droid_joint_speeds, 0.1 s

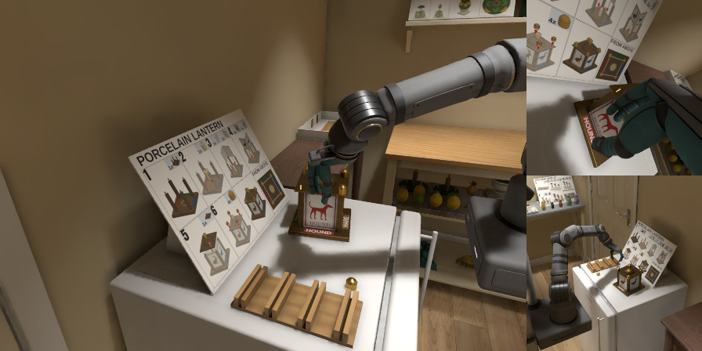R joints -70 37 -45 83 -13 64 87, 497 220 147, 0 -1 -100, 67 -75 1, 33, tips 13 16 105, 18 62 105, 3 62 105. Torso joints 542. Base. Camera 344 825 459, 39 -83 -40, -91 -41 -3

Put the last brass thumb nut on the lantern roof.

[-0.44, -0.22, 0.12, 0.51, -0.21, -0.44, 0.00, 0.59, 0.000, 0.000, 0.000, 0.000, 0.000, 0.000, 0.000, 0.000, 0.000, 0.000, 0.000, 0.000, 0.00]
